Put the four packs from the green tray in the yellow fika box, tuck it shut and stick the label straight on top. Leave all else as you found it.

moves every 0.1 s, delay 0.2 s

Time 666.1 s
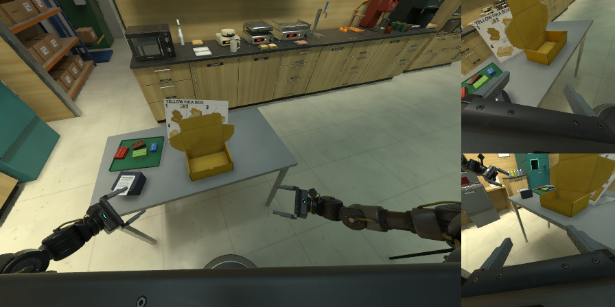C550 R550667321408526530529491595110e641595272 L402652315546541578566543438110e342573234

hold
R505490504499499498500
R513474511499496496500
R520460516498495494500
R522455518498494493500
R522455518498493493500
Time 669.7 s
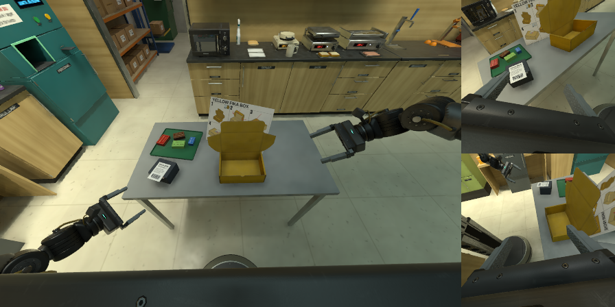C550 R579608345417556501499496600110e649551280 L401652314546541578566543438110e342573234

B528502584
B528502586
B529503588
B529503586
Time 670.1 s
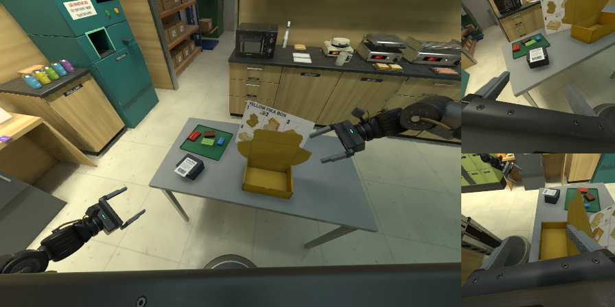C551 R579608345417556501498496600110e649551280 L401652314546541578566543438110e342573234

B529503586
R499500500 B527502582
B527502582
B527502580
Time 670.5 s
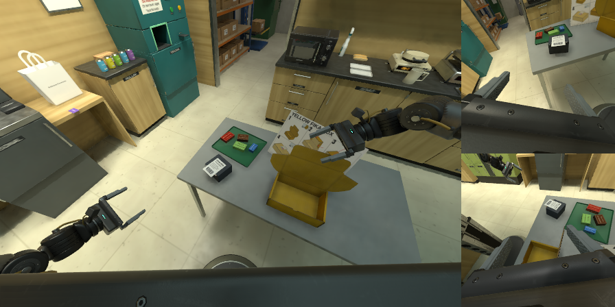C551 R579608345417556501498496600110e649551280 L401652314546541578566543438110e342573234

B526502578
B524502573
B522502568
B521502563
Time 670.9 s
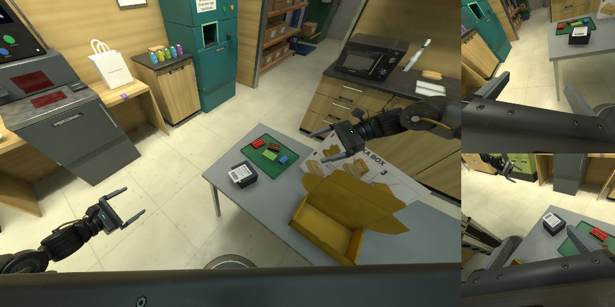C550 R579608345417556501498496600110e649551280 L401652314546541578566543438110e342573234

B518502554
B516501548
L501499500 B514501542
R501500499 B512501535
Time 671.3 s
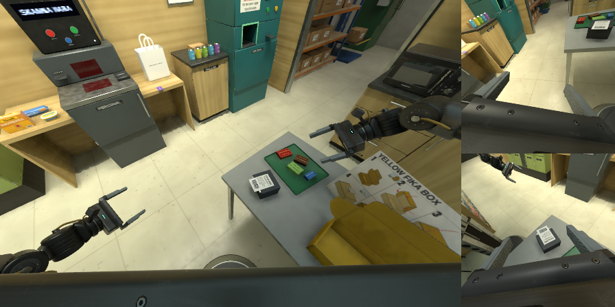C551 R579608345417556501498496600110e649551280 L401652314546541578566543438110e342573234

R501500499 B509501528
L501500500 B506501521
R501499498500501500500 B504501513
R502499498
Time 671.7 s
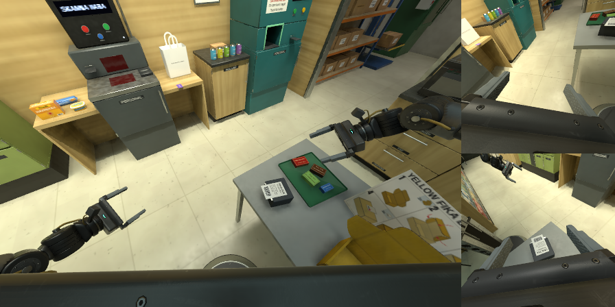C551 R579608345417556501498496600110e649551280 L401652314546541578566543438110e342573234

B500501496
B500501489
B501501481
B502501474
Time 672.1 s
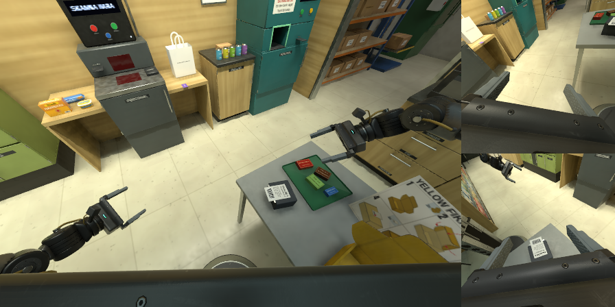C551 R580608345417556501499496600110e649551279 L402652315546541578566543438110e343573234

L501500501 B502501466
R501500500 B503501460
B503501453
L501500500 B503501447
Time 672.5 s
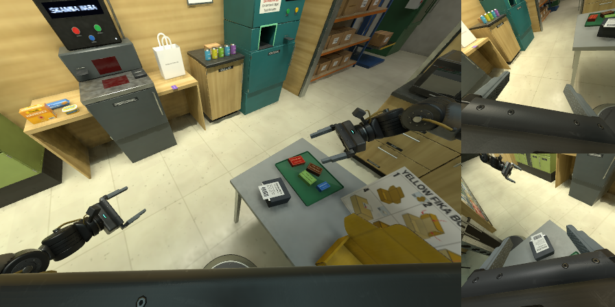C551 R580608345417556501499496600110e649551279 L402652315546541578566543438110e343573234

R501500499 B504501441
R501500499 B505501436
L500500501 B505501429
B505501425
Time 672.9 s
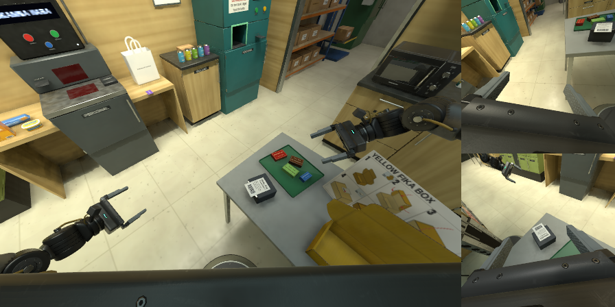C550 R580608344417556501499496600110e649551279 L402652315546541578566543438110e342574234

R501500499 B505501422
B506501419
B506500414
B506501412
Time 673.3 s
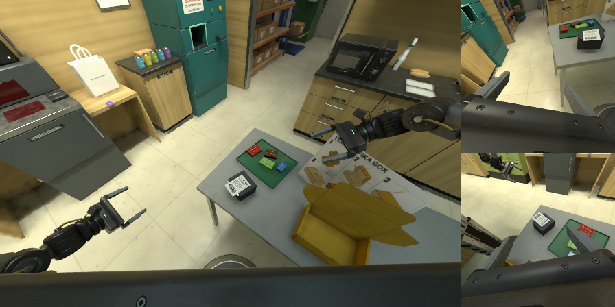C551 R580608344417556501499496600110e649551279 L402653315546541578566543438110e343574234

B506501410
B507501409
L501499500 B507501410
B507501409
